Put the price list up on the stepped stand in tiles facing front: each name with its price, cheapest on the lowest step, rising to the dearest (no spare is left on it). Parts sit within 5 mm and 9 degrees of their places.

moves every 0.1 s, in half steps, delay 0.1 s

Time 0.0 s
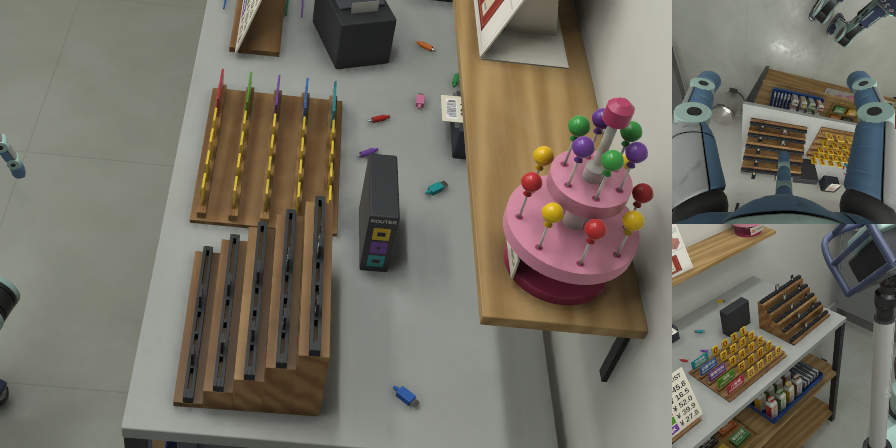C547 R403739480500600500533500594142t500418647i571541647m429541647e349660546

hold
B504501500
B514502500
B527504500
B540505500
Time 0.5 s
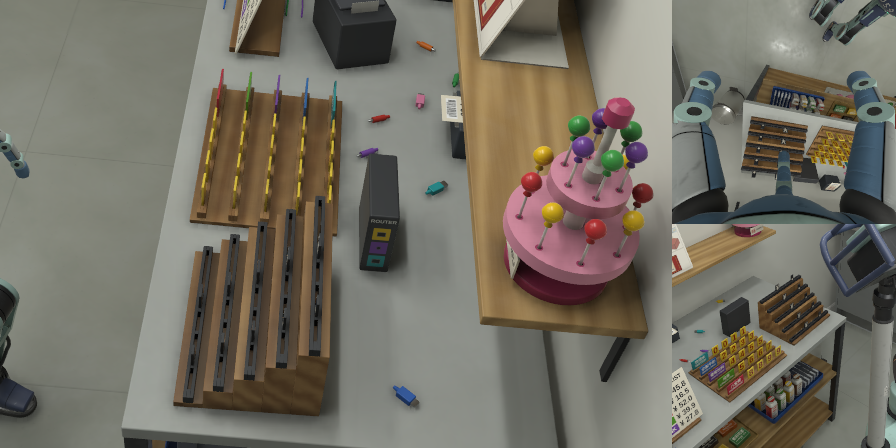C547 R407738480500600500533500594142t500418647i571541647m429541647e355660546

B550507499
B557508499
B561509499
B561508500
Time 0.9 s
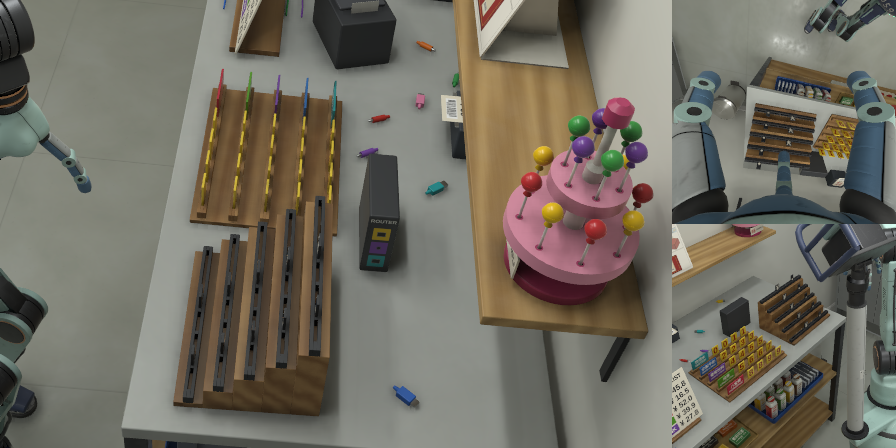C547 R432739475500600500533500594142t500418647i571541647m429541647e378660541

B558508500
B552507500
B543506499
B531504500
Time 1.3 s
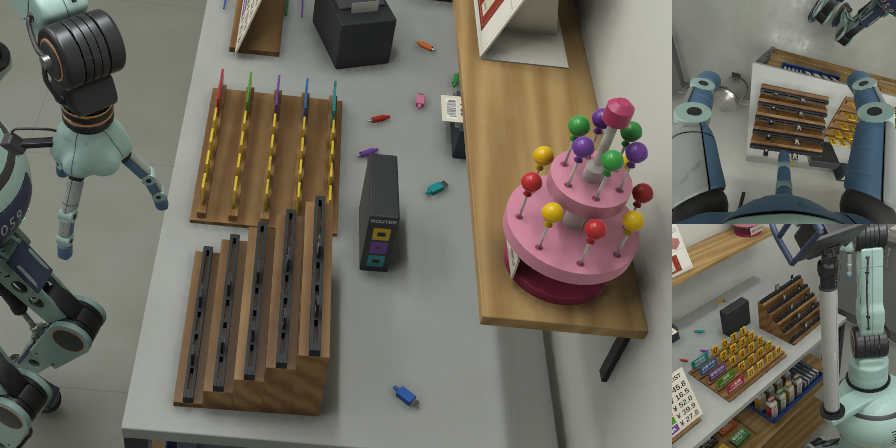C547 R455739470499600500533500594142t500418647i571541647m429541647e401660536

B517503500
hold
hold
hold
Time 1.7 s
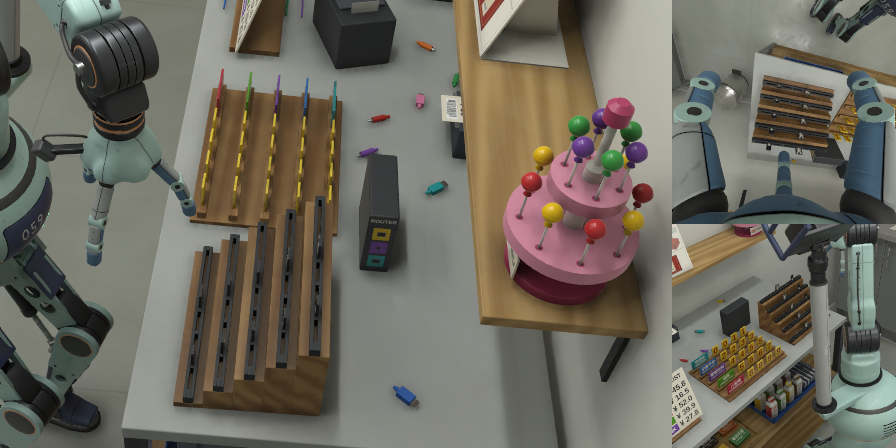C547 R459739470499600500533500594142t500418647i571541647m429541647e406660536

hold
hold
hold
hold
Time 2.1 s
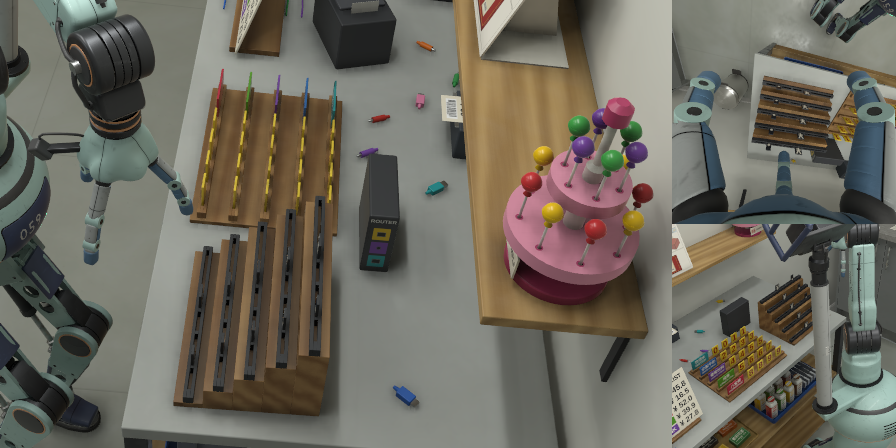C547 R459739469500600500533500594142t500418647i571541647m429541647e405660536

R513508511500506500500t500503500i497498500m503498500
R533520522501512502500t500512500i490494500m510494500
R554532536501520502500i490494500m510494500
R568542549501526502500t500510500i491495500m509495500
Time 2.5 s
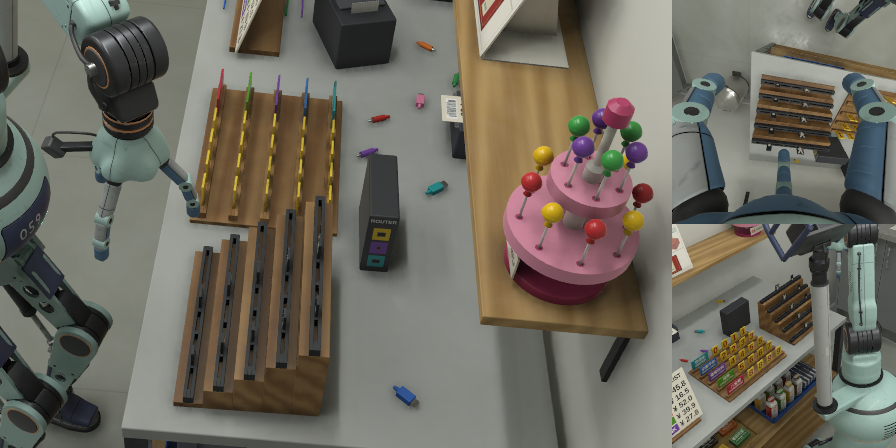C547 R465743474498600500542500591128t500428647i562536647m438536647e408661535

R572546561501528502500t500507499i491495499m509495499
R571546567500528500500t500506500i491495500m509495500
R567546572500528500500t500505500i490495500m510495500
R563544575500528500500t500506500i490494500m510494500
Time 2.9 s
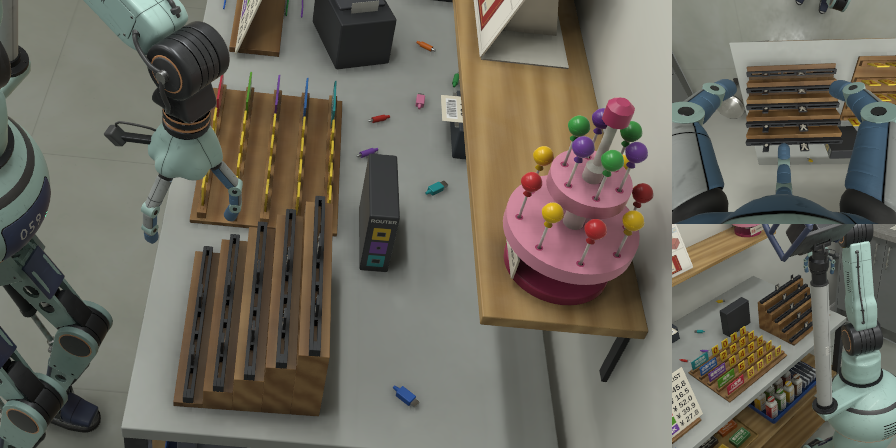C547 R480753488497600500560502580107t500436647i552530647m448530647e414663534

R558544579500526500500t500507500i490494500m510494500
R555542582500526500500t500508500i490494500m510494500
R550542586500526500500t500508500i490494500m510494500
R544540589499526498500t500508500i490494500m510494500
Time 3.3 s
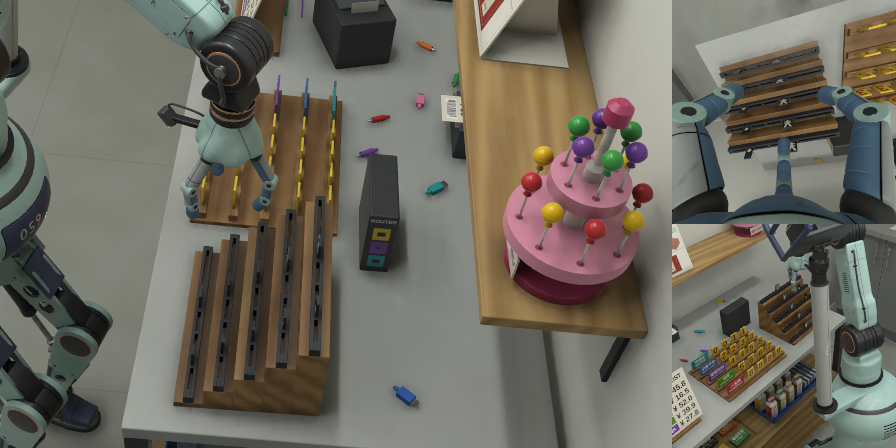C547 R492762506496600500574503567083t500445647i541523647m459523647e421665536

R539540593499526498500t500509500i490494500m510494500
R535538594499526498500t500508500i489494500m511494500
R532538595499524498500t500512500i489494500m511494500
R526536597500524500500t500512500i489494500m511494500
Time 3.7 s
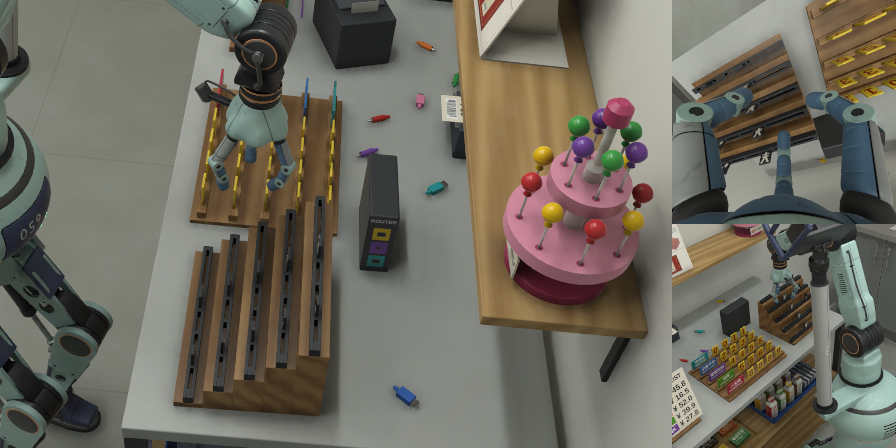C547 R500771526496600499586504551058t500455647i529517647m471517647e427667540

R521536600499524498500t500512500i495497500m505497500
R515536602501524498500t500512500i495497500m505497500
R510534601501524498500t500512500i497498500m503498500
R507534602501524498500t500503499i494497498m506497498
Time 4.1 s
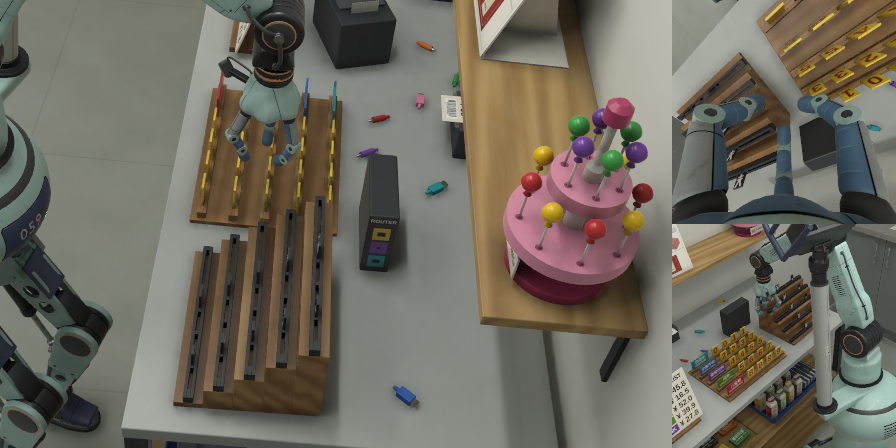C547 R504778548497600498594504535037t500471647i522513647m478513647e433670546

R500532602501524498500t500511495i483490492m517490492
R495532604501524498500t500505499i495497498m505497498
R488530603501524498500t500514495i487492493m513492493
R483528601501522498500t500498503i509505504m491505504
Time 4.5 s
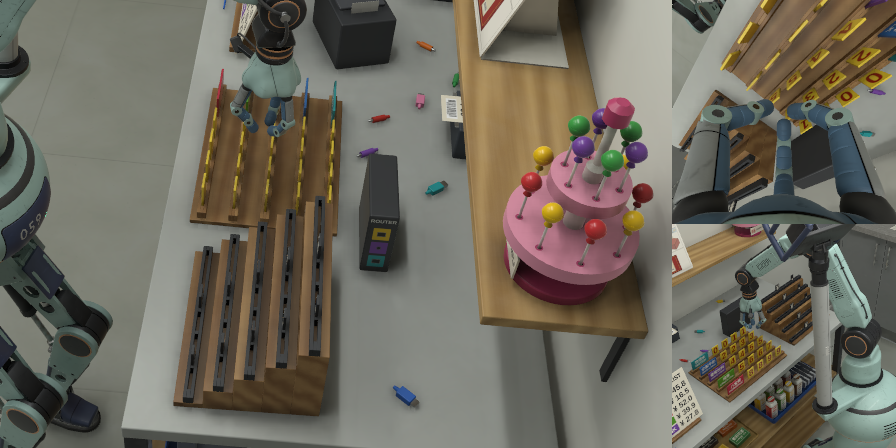C547 R503785570498600498598502518015t500480644i511507643m489507643e436672554

R479528600501522498500t500497503
R474528599504522499500
R473526593504520499500t500498501m495503502
R473522581502518499500
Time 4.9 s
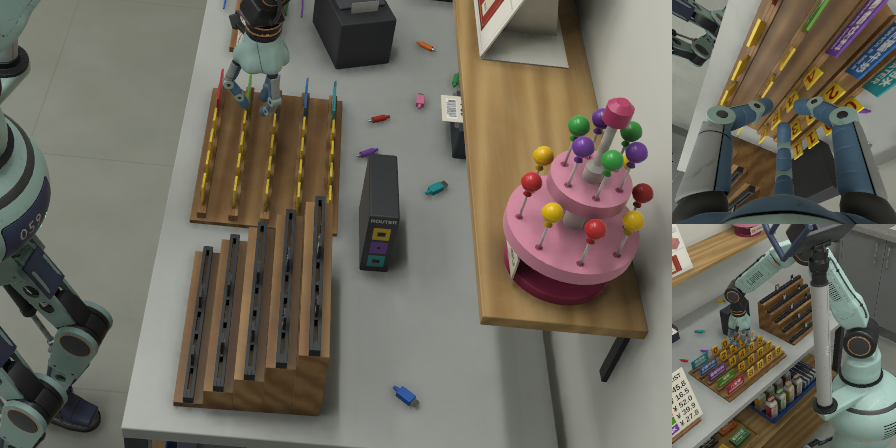C547 R498791592499600499600501502029t500477647i519511646m481511646e438674562

R480522552502512499500
R492518521
R497514505502502499500
R499508502
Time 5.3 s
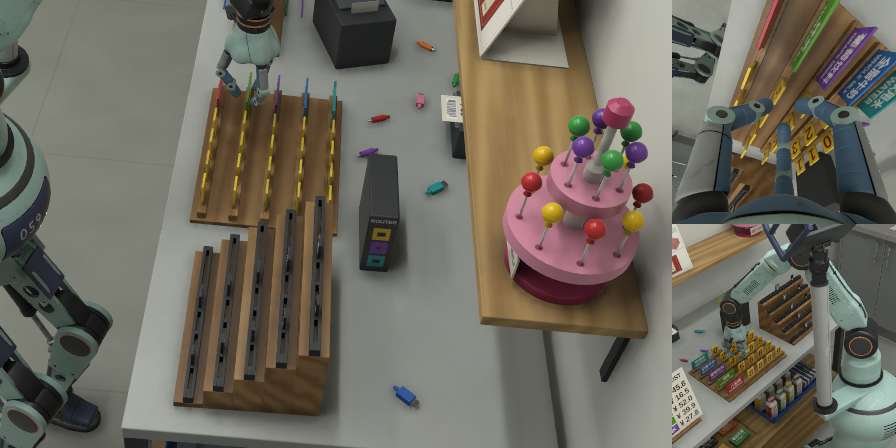C547 R495795599500600500600500496030t500477647i520511646m480511646e439675566

hold
R500502500
hold
hold
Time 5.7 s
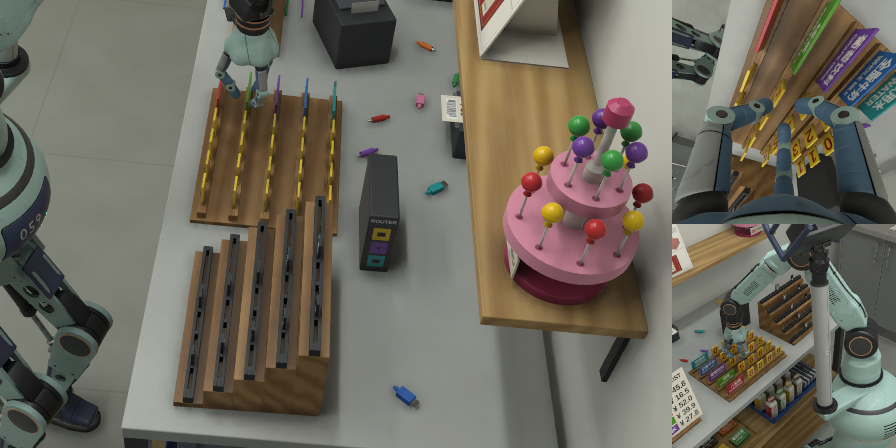C547 R495796599500600500600500496030t500477647i520511646m480511646e439676566

hold
R499516496
R498532492
R500534492
R498528492
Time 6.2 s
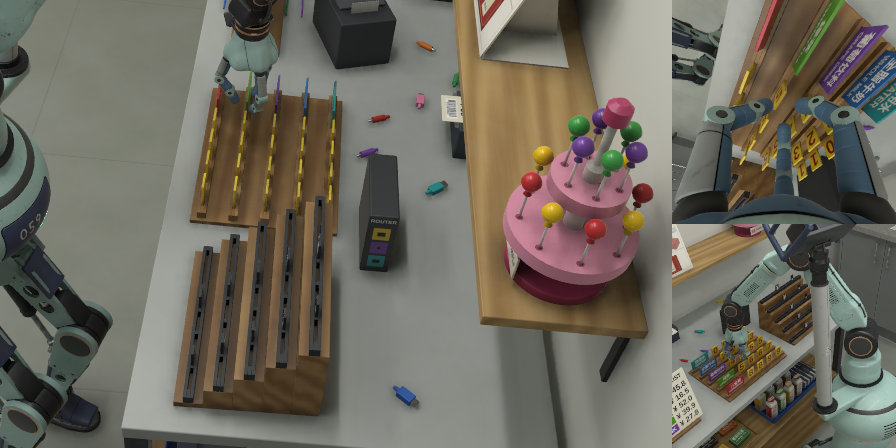C547 R495800598500600500600500496030t500477647i520511646m480511646e441677567

R498520494
R499512496
hold
R500502500
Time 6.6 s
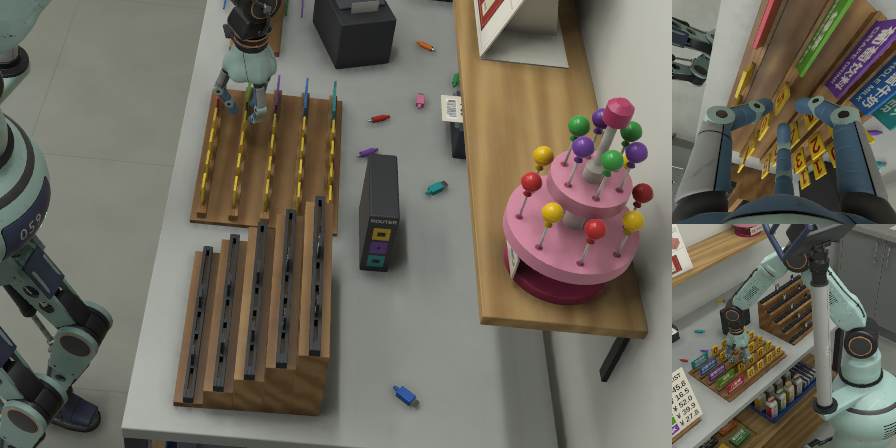C547 R495804597500600500600500496030t500477647i520511646m480511646e443678567

hold
hold
hold
R500510500t500505500i496498500m504498500
R500520500502498499500
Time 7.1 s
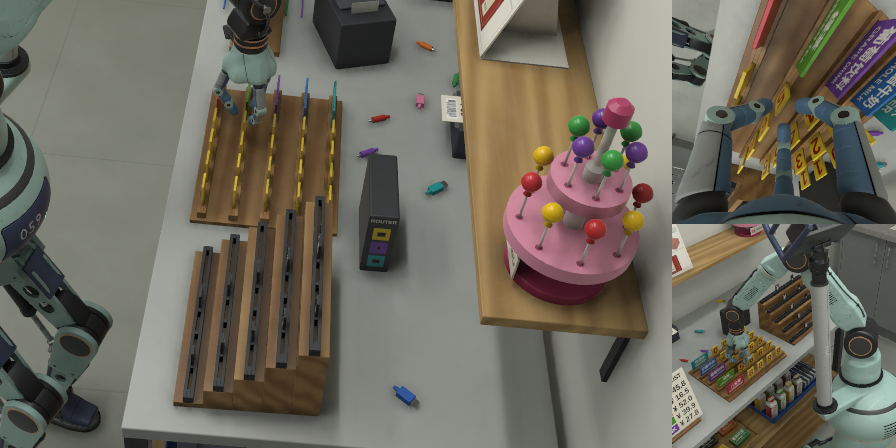C547 R495805597500600500600500496029t500478647i520511646m481511647e443679567

R500526500t500505500i496498500m504498500
R501526502500500500500t500505500i496498500m504497500
R500520500t500505500i496498500m504497500
R500514500t500505500i496498500m504497500
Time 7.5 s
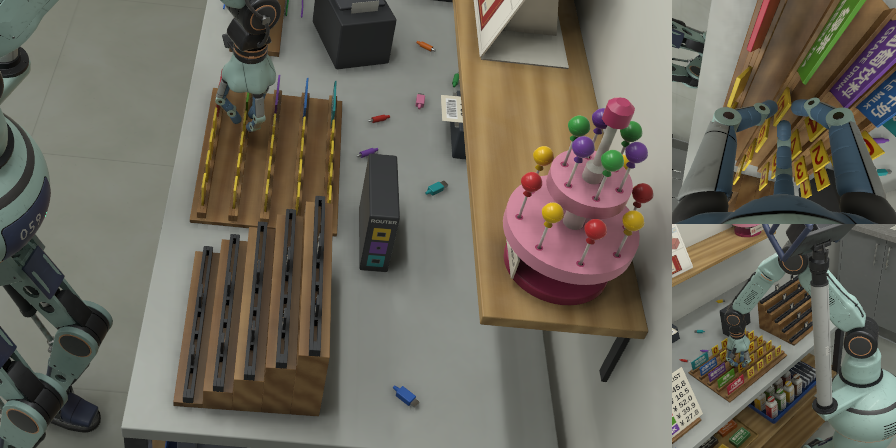C547 R495810597500600500600500496017t500485647i515509647m485508647e446681568

R500506500t500505500i496497500m505498500
Rt500505500i496497500m505498500
Rt500505500i496497500m505498500
Rt500500499i495497500m505497500
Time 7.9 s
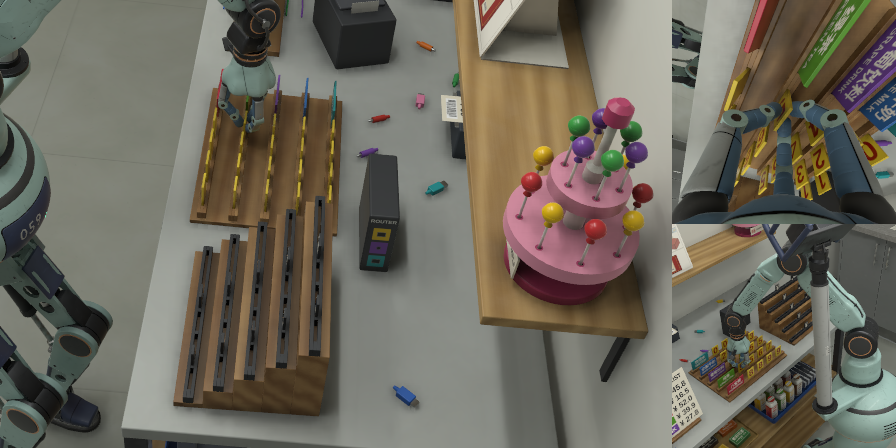C547 R495811597500600500600500496008t500489647i511507647m490507647e446682569

Ri495497499m500499499
R500498500i494496499
R500494500t500506497i494496496m507495496
R500478500t500517491i483489487m520488487
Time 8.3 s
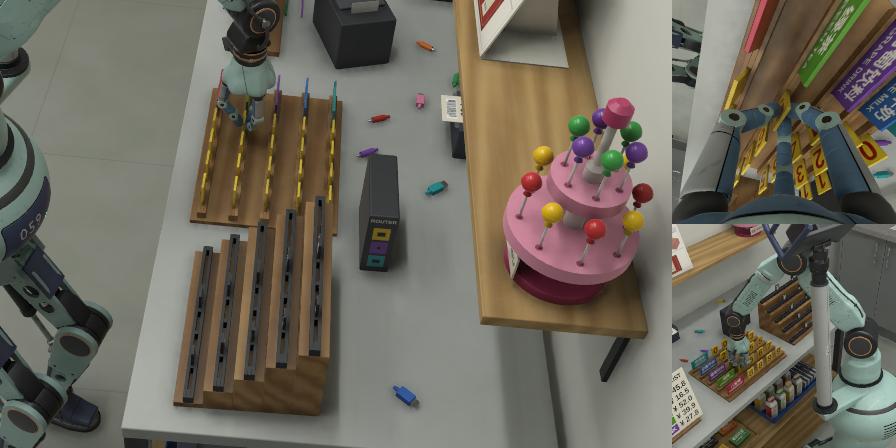C547 R495810597500600500600500496004t500487647i507504647m491505646e446682568

R499458498t500527484i473483476m530482476
R499434488t500529481i470482472m531481472
R499416473t500527482i470482471m530481471
R495418447
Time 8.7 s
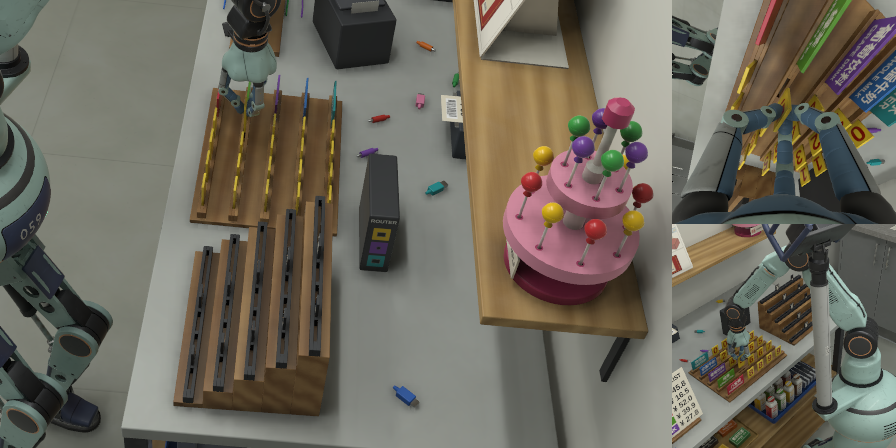C547 R494797594500600501600500496000t500491646i505504646m495505645e439675564

R493432425
R490452409m530481472
R490470401
R490484395
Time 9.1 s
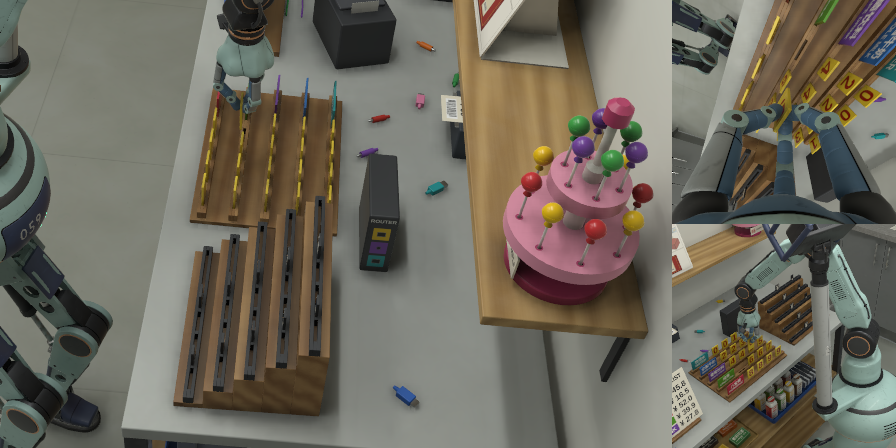C547 R492786576500600501600500496000t500491646i505504645m495505645e429668554

R491494390
R492502394
R491506390
R489508391
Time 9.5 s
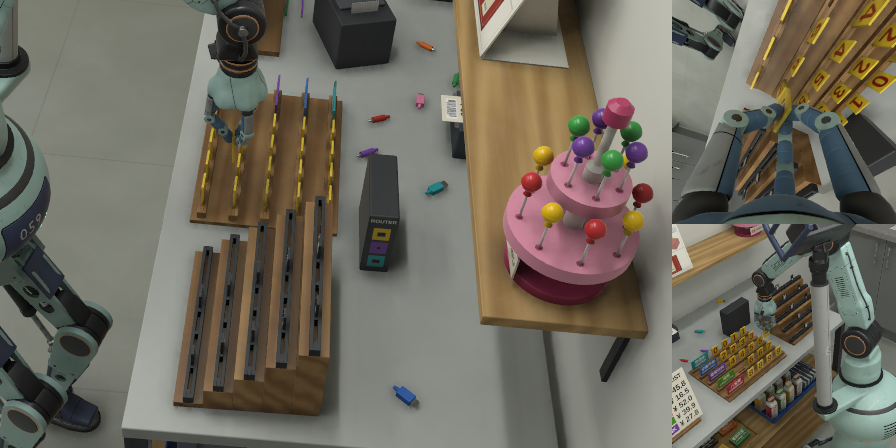C547 R490785552500600501600500496000t500491646i505504645m495505645e425666546

R490508393498498501500
R489508391
R489508391
R491508390
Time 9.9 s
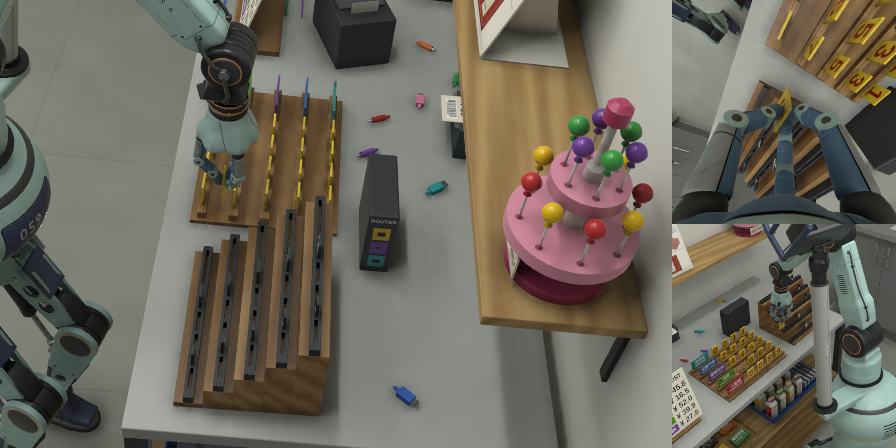C547 R488787529500600502600500497000t500491646i505504645m495505645e425666540

R492508392
R490508393
R490508393
R490508393
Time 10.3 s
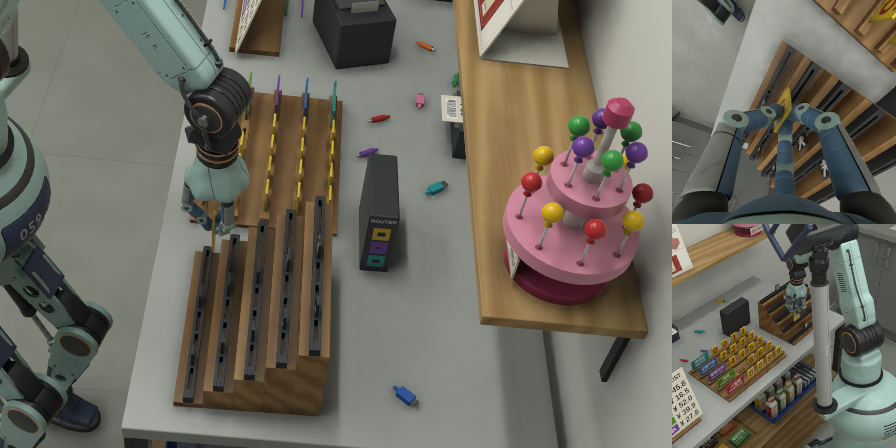C547 R486789505500600502600500497000t500491646i505504645m495504645e427668532

R490508395
R490510393
R490508393
R490508395
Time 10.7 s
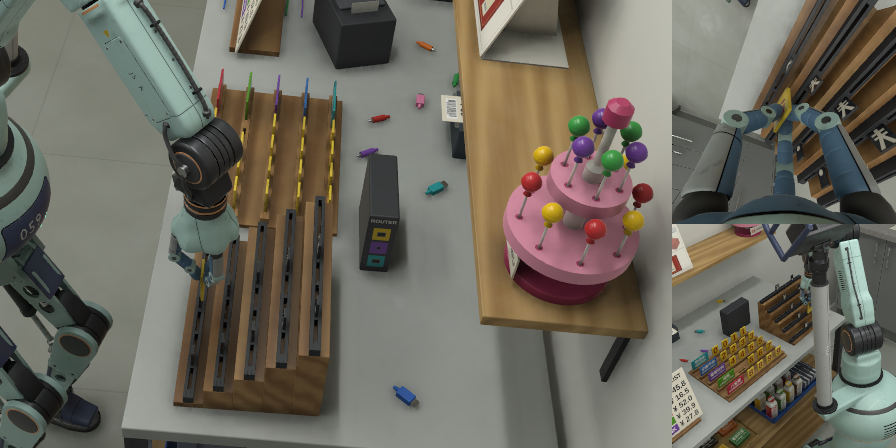C547 R483790482500600502600500497000t500491646i505504645m495505645e430673522

R490508395
R491516403
R491522419
R496526451
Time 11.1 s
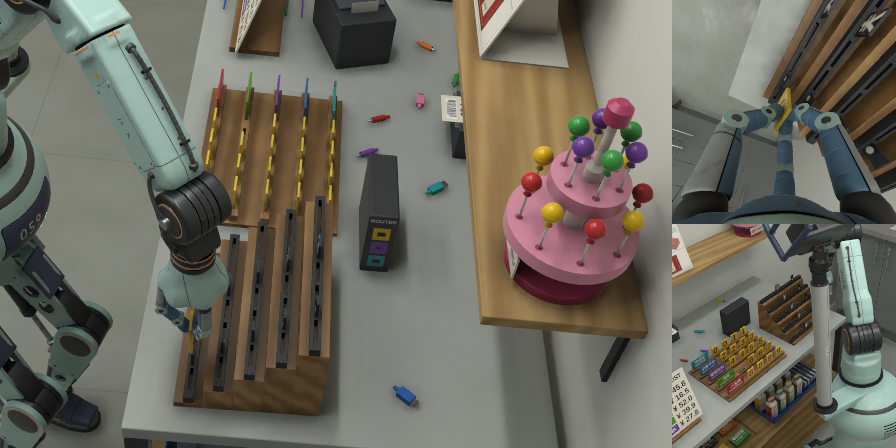C547 R481794461500600502600500497000t500491646i505504645m495504645e433679510

R499524482
R499518498
R500510500
R500506500
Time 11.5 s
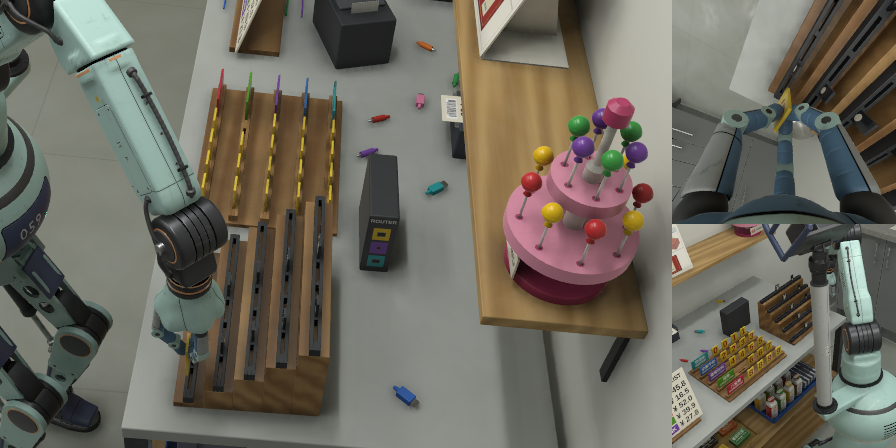C547 R481797459500600501600500497000t500491646i505504645m495504645e434682508

R500504500
hold
hold
R501488502
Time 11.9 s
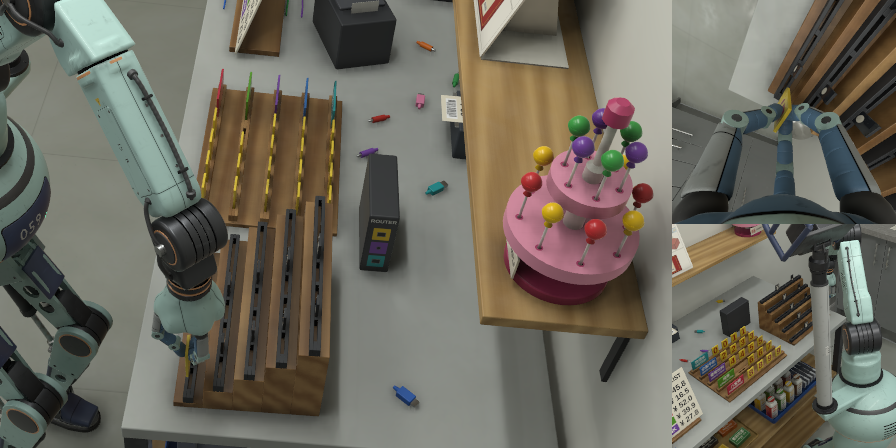C547 R481798459500600501600500497000t500491646i505504645m495504645e434682508

R502482506500502500500
R505500509498504501500
R505526511498504501500
R502538508
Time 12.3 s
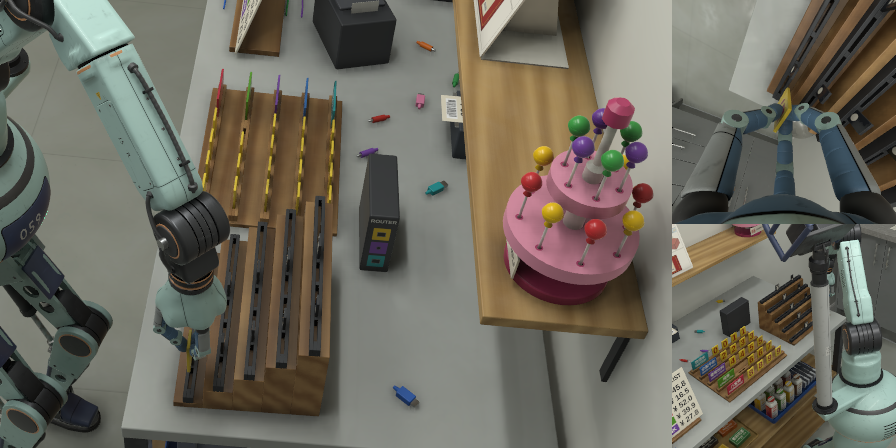C547 R482799461500600500600500495000t500491646i505504645m495504645e435682509

R501536502500502500500
R500528500
R502518499
R500510500
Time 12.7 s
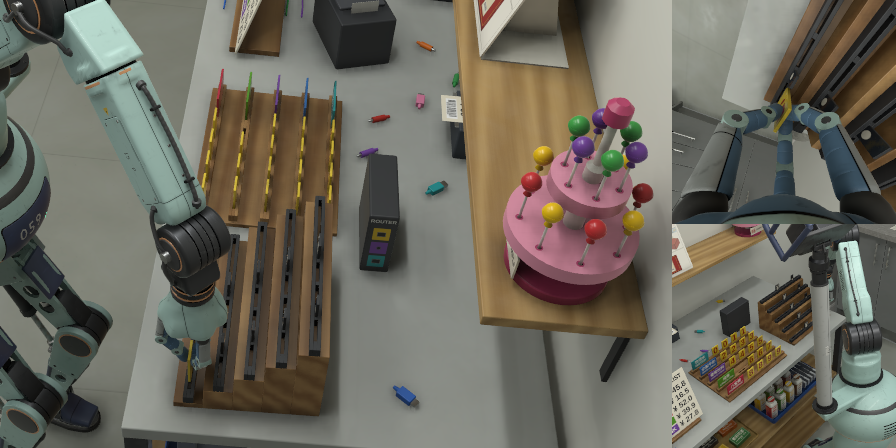C547 R482805461500600500600500494000t500491646i505504645m495504645e437684507

hold
hold
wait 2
R500504500
R499508498502498499500
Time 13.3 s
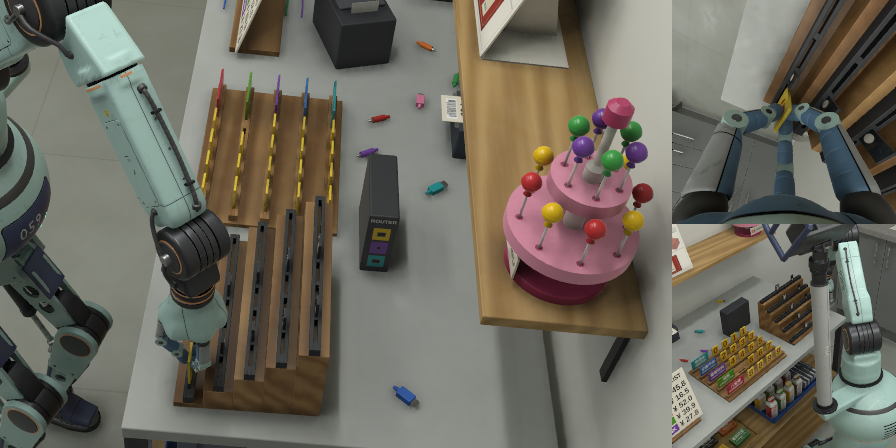C547 R482805461500600500600500494000t500491646i505504645m495504645e437685507

R499510498
R500512500
R500516500
R500518500
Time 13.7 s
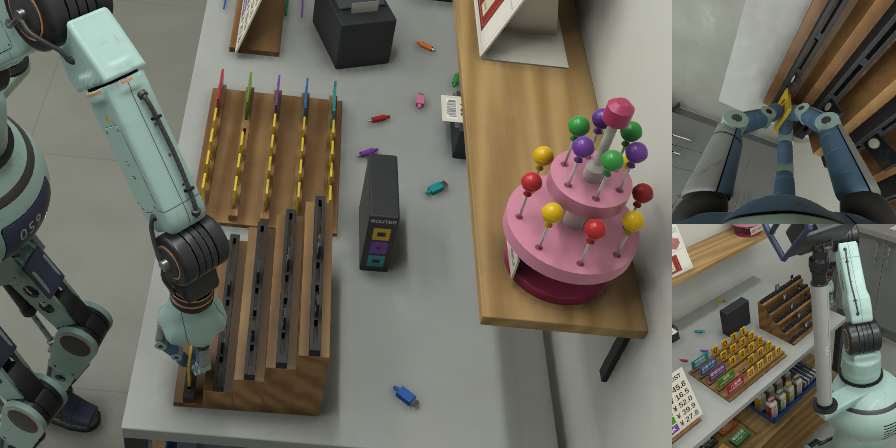C547 R482808461500600501600500495000t500491646i505504645m495504645e438686505

R500516500
R500512500
hold
hold
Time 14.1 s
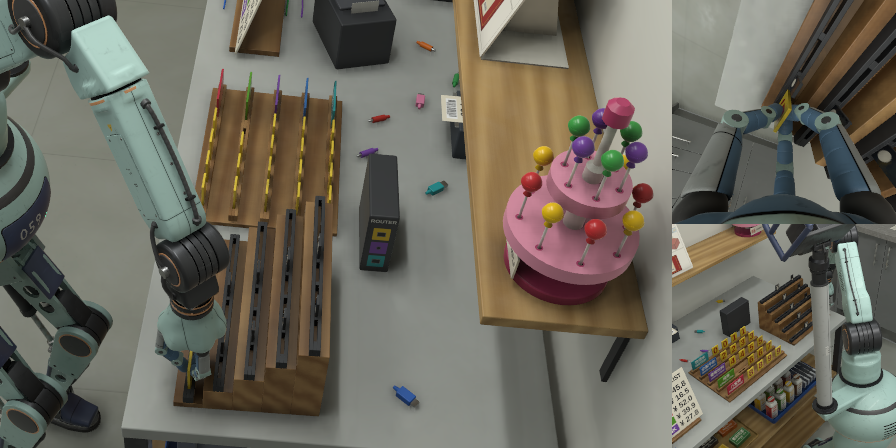C547 R482811461500600501600500495000t500491646i505504645m495505645e439688505

Rt500520488i476485480m524485480
R500498500t500507497i491495495m509494495
Rt500499500i501500500m499500500
Rt500497500i503502500m498501500
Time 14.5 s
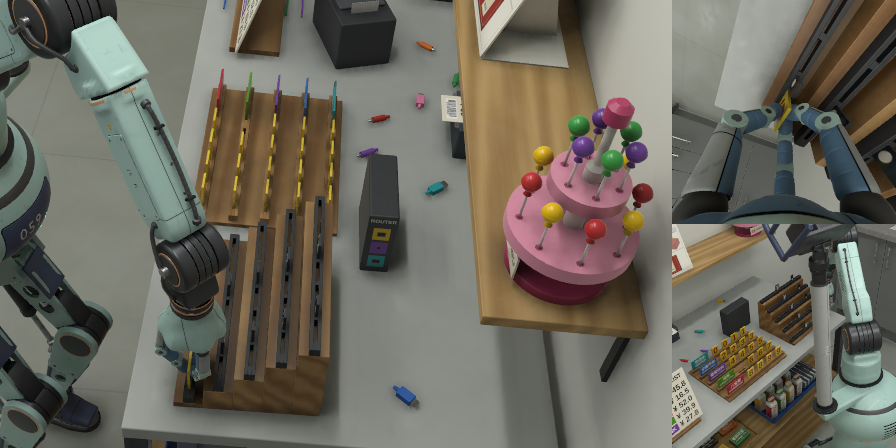C547 R482811461500600501600500495002t500489647i506505646m495505646e439687505

R500498500t500496499i504502499m496502499
R500494500t500487499i511506500m488506500
R500480500t500486500i511506501m488506501
R500466506t500492500
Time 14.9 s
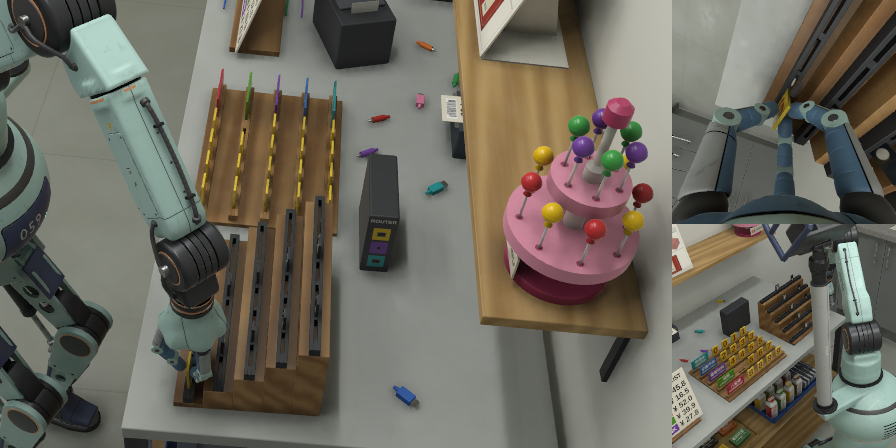C547 R482809461500600501600500495022t500478646i515509646m486510646e438686505

R500460535t500499501m494502501
R501464568
R494476589i501500500
R487488599
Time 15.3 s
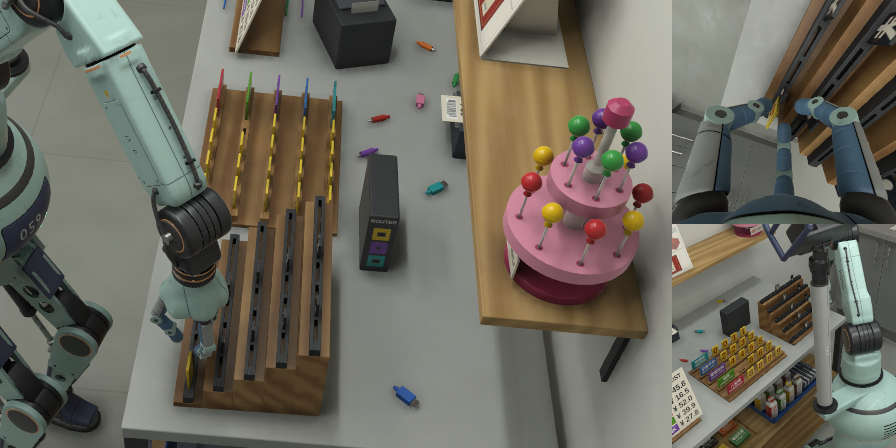C547 R481801473500600501600500495030t500477647i519512647m480512647e435679514

R482496603
R478496604
R479496602
R480496604
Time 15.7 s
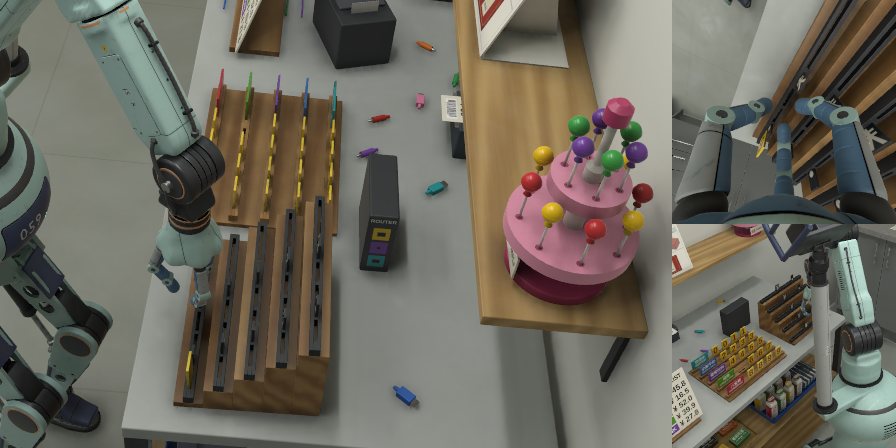C547 R477800496500600500600500495030t500477647i519512647m480512647e430671526

R486496604
R495496604
R507496604
R519496603
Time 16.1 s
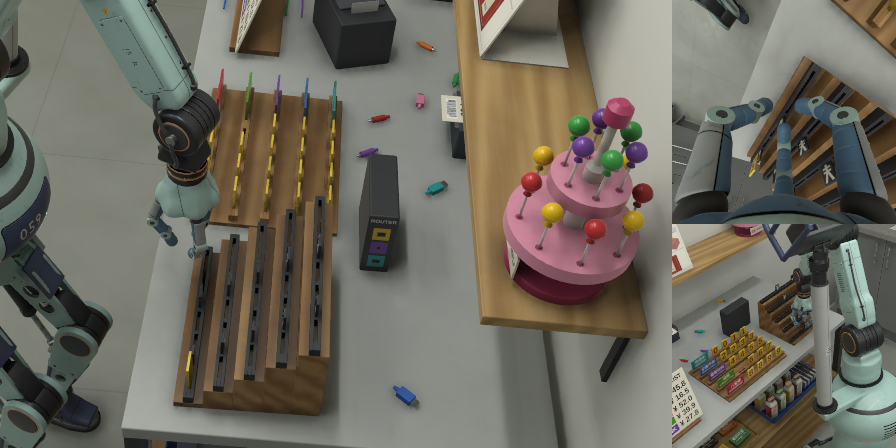C547 R476799518500600500600500495030t500477647i519512647m480512647e426668535

R529496602502498499500
R537496598
R542498596
R544498595
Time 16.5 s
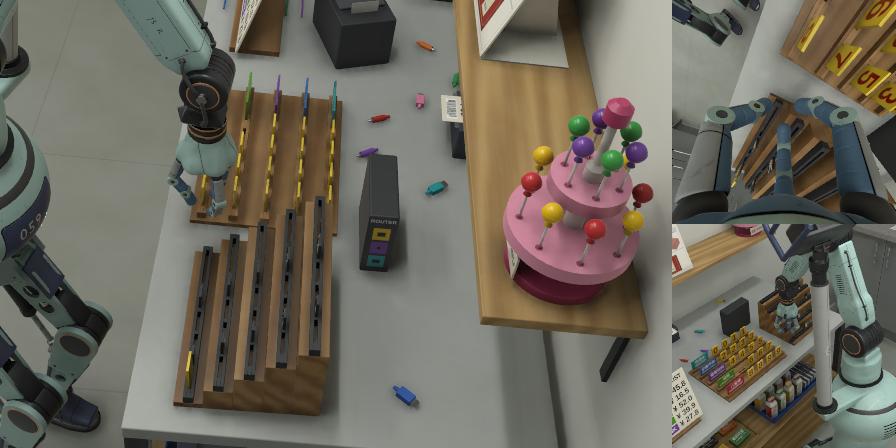C547 R483799539500600500600500496030t500477647i519512647m480512647e429668542

R545496597
R540498595
R534504596
R526514588
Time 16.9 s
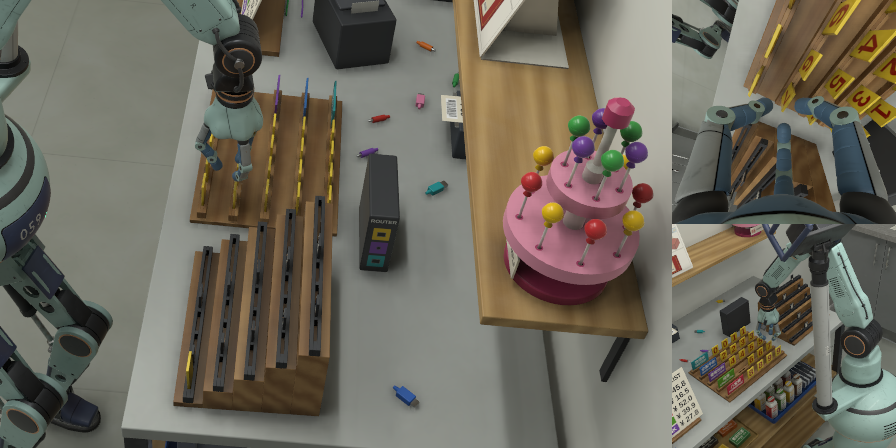C547 R492799560500600500600500496030t500477647i519512647m480512647e435671550

R514522554
R505526524
R502520506
R501510502
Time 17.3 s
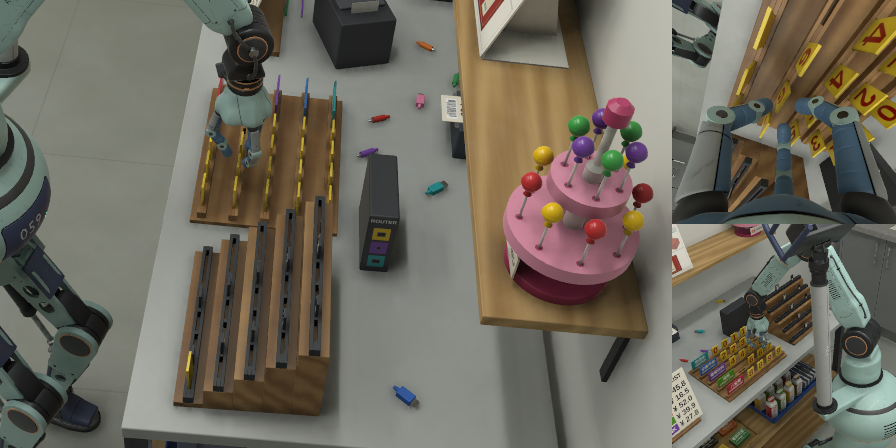C547 R494803568500600500600500496030t500477647i519512647m480512647e440674553

R500506500
hold
hold
R500500500
hold
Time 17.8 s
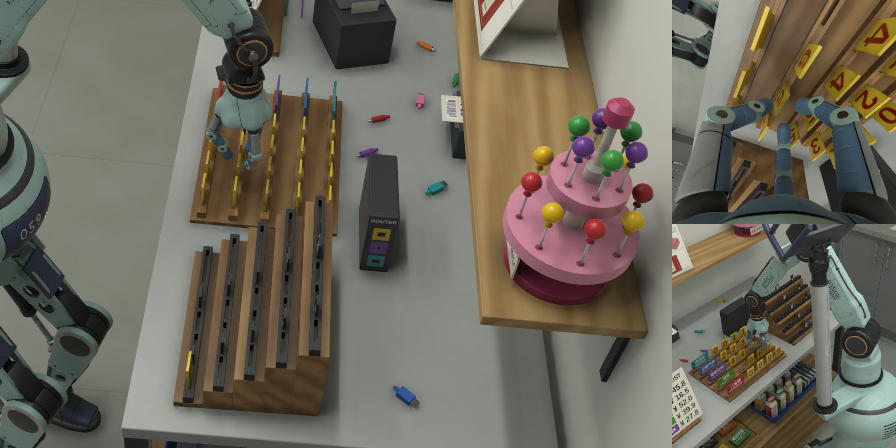C547 R494804568500600501600500496030t500477647i519512647m480512647e440675553

hold
R498510501t500506500i495497500m504497500
R499520502498500501500
R499526502t500506500m504498500
R500524500t500506500i495497500m505498500
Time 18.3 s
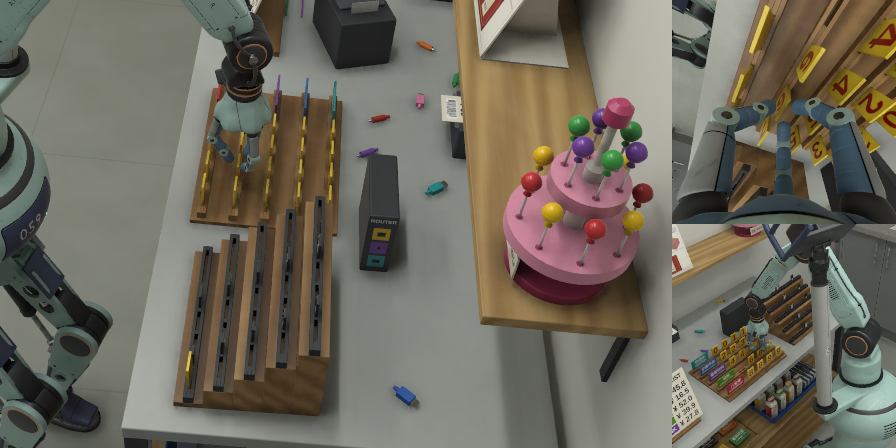C547 R493807568500600500600500496020t500482647i515509647m483509647e442676554

R500520500t500506500i495497500m505498500
R500512500t500506500i495497500m505497500
R500506500t500506500i495497500m505497500
Rt500506500i495497500m505497500
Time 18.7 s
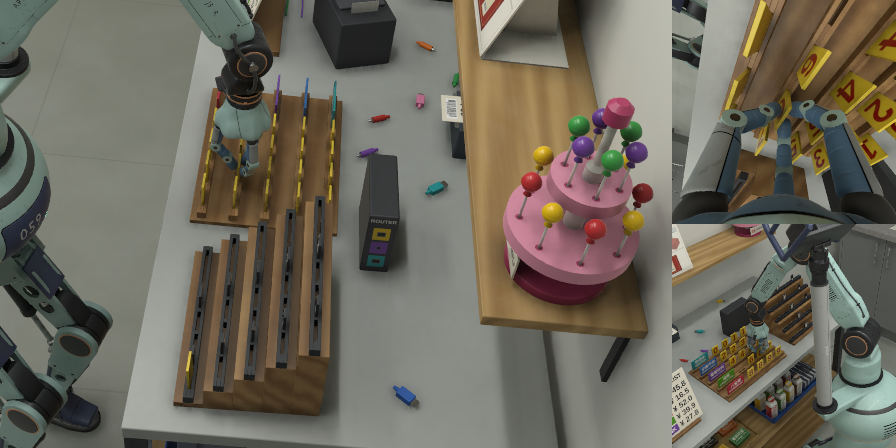C547 R493811568500600500600500496009t500489647i510507647m488507647e444678555

Rt500500499i499499499m505497499
Rm506496499
Rm506495499
R500498500t500507497i493495496m506496496
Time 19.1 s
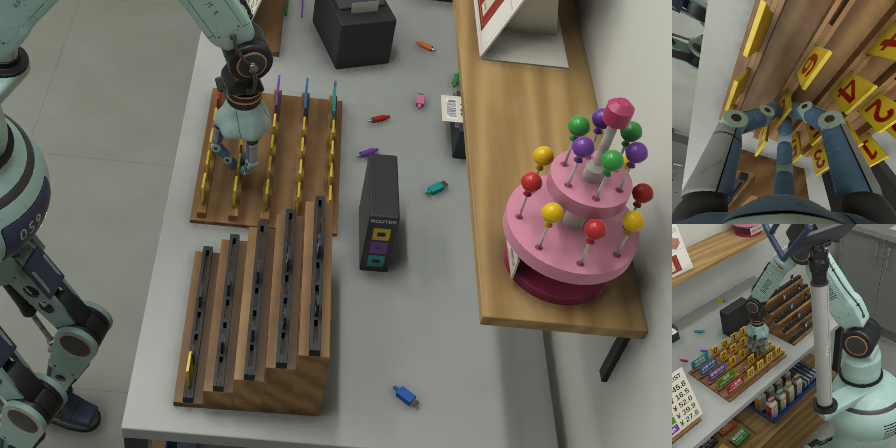C547 R493811568500600500600500496006t500488647i509506647m493505647e444678555

R500492500t500519491i480488487m517489487
R500478500t500528483i470482476m526483475
R499458498t500529480i470481472m529481471
R499432488t500528481i471481473
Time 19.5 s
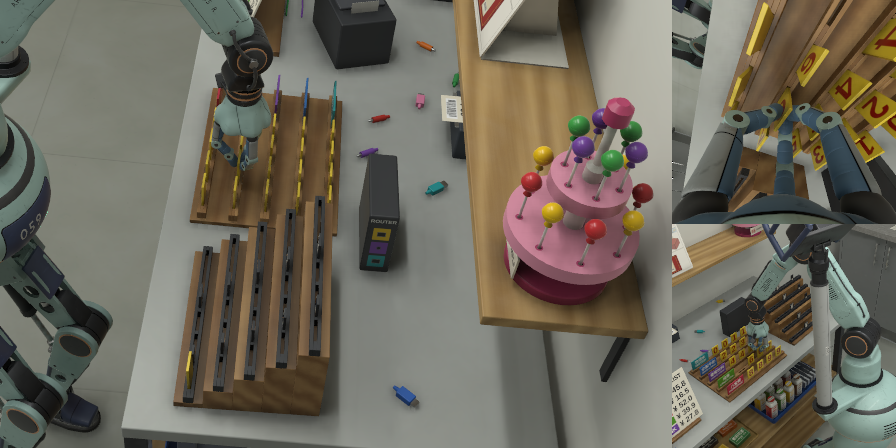C547 R493806568500600500600500496000t500491646i505505645m495505646e441675554

R496416472t500527481i471481472m528481472
R492420444m529481472
R491438419
R491462403
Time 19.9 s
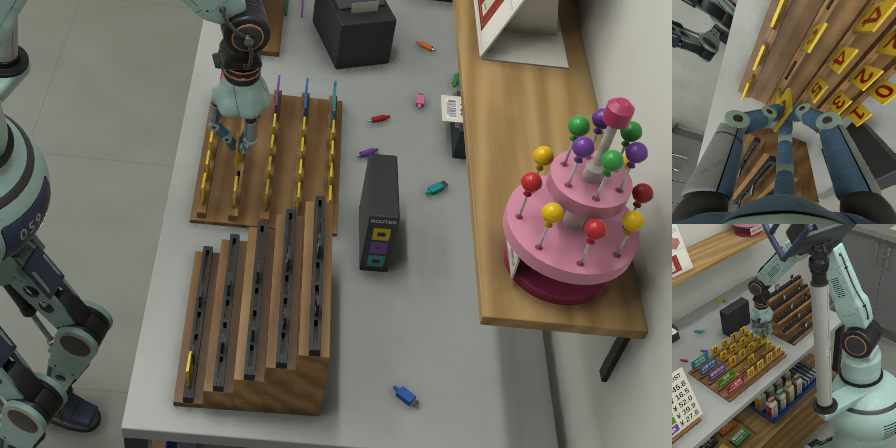C547 R492789557500600500600500496000t500491646i505505645m495505646e429668548

R488482395
R487498391
R487506391
R487512391499502502500
